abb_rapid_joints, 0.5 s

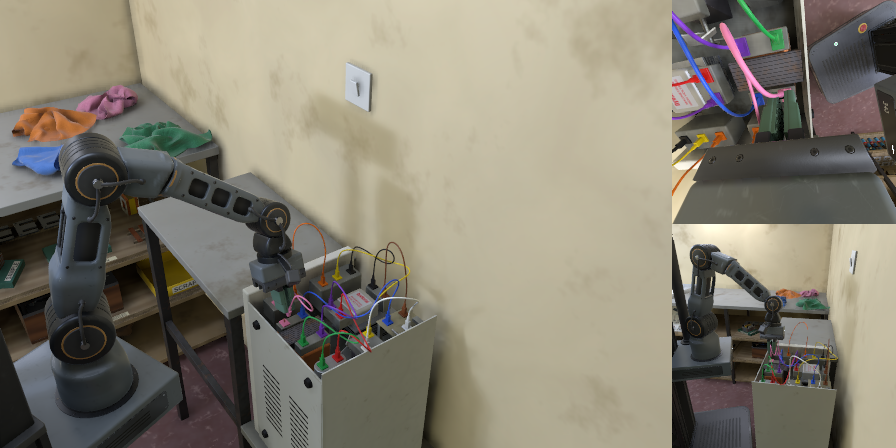R joints 30 8 118 -21 53 93, 363 -237 101, -10 -27 -96, -94 34 0, 5. Torso joints 443. Camera -425 -899 968, 69 47 -55, 57 -82 1
MoveAbsJ [30.0,8.2,118.3,-21.0,52.6,92.6], vmax, fine, tool0;
g_MoveTo 5.4;
Set_torso [443.4];

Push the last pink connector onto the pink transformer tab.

MoveAbsJ [28.2,9.6,120.2,-22.5,50.2,96.3], vmax, fine, tool0;
g_MoveTo 0.0;
